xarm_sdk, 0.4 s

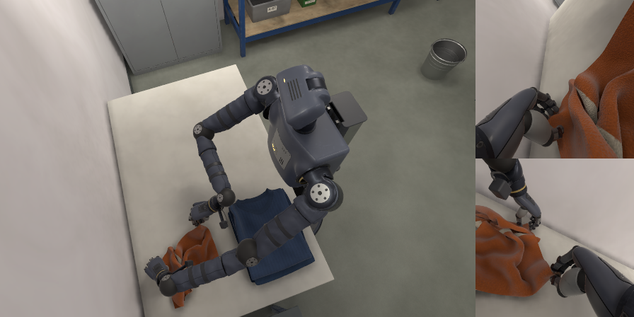R 505 73 871, 19 10 -98, 96 -23 16, 0, tips 13 47 121, 23 55 125, 4 56 124, -12 50 122, -28 53 109. L 723 187 817, 18 2 -98, -36 93 -5, 28, tips 14 -27 124, 21 -70 125, 4 -70 125, -13 -66 122, -27 -68 109. Base. Camera 407 415 2113, -12 -42 -90, -94 35 -4
right.set_servo_cartesian([505.3, 73.1, 871.1, 170.8, -8.1, 77.9])
right.set_gripper_position(0)
right.move_thumb(13.2, 46.6, 120.7)
right.move_index(22.5, 54.6, 125.3)
right.move_middle(4.3, 56.4, 124.3)
right.move_ring(-12.2, 50.3, 121.6)
right.move_little(-28.0, 52.6, 109.3)
left.set_servo_cartesian([722.8, 187.5, 816.5, -177.1, 10.3, -158.3])
left.set_gripper_position(248)
left.move_thumb(14.3, -26.9, 123.9)
left.move_index(20.8, -69.5, 125.1)
left.move_middle(4.0, -70.2, 125.3)
left.move_ring(-12.5, -66.4, 122.0)
left.move_little(-27.3, -68.3, 108.9)
base.move(0.0, 0.0, 0.0)

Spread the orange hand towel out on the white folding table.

right.set_servo_cartesian([506.3, 73.4, 870.4, 170.9, -8.0, 77.9])
right.move_thumb(19.2, 72.1, 106.1)
right.move_index(19.5, 34.9, 115.6)
right.move_middle(4.4, 47.9, 120.6)
right.move_ring(-12.2, 50.3, 121.7)
right.move_little(-27.8, 53.4, 109.3)
left.set_servo_cartesian([721.7, 189.8, 810.8, -177.4, 10.0, -158.4])
left.set_gripper_position(72)
left.move_thumb(16.0, -41.7, 120.3)
left.move_index(20.7, -60.9, 123.5)
left.move_middle(4.0, -66.2, 123.8)
left.move_ring(-12.5, -64.9, 121.9)
left.move_little(-27.2, -67.0, 108.8)
